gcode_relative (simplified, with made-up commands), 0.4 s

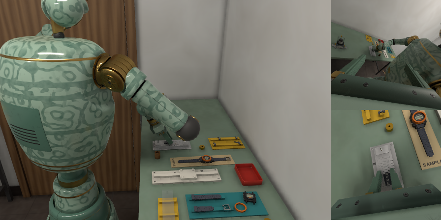R 341 -305 833, 25 -45 -86, -88 -48 0, 23. L 350 212 1220, -12 -95 -30, -92 -1 39, 110. Base. Camera -622 -736 1499, 82 38 -43, 43 -90 0

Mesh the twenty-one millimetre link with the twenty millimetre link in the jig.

T1 G91 G1 X9.5 Y-16.1 Z23.0 A0.0 B0.0 C0.0 S27.4
